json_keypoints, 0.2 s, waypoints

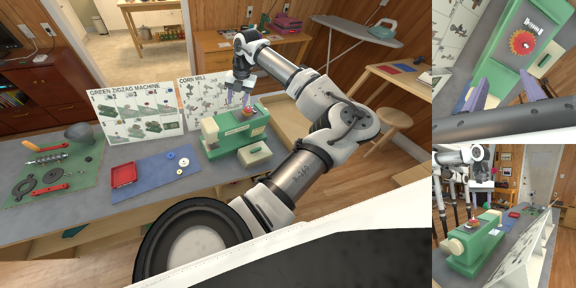R 716 -259 278, 0 1 -100, -62 -78 -1, 56. Base. Camera 241 -21 672, 57 -17 -80, -29 -96 0
{"arm": {"points": [715.7, -260.8, 397.6, 739.7, -229.5, 278.1, 692.5, -289.1, 277.2]}, "base": [0.0, 0.0, 0.000]}

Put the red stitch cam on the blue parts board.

{"arm": {"points": [716.9, -305.8, 394.6, 740.3, -275.3, 274.7, 693.6, -335.4, 274.5]}, "base": [0.0, 0.1, 0.000]}
